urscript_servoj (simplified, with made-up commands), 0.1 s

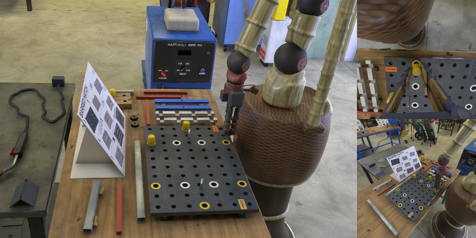R joints -27 -14 40 131 0 23 23, 281 128 115, -1 -1 -100, -7 100 -1, 26. Torso joints 287. Base. Camera 694 1384 933, -14 -84 -52, -99 12 7
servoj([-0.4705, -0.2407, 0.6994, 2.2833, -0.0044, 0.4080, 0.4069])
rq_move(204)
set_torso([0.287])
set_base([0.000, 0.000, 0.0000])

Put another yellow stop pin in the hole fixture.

servoj([-0.4661, -0.2370, 0.7017, 2.2805, 0.0088, 0.4045, 0.3914])
rq_move(254)
set_base([0.000, 0.000, 0.0002])
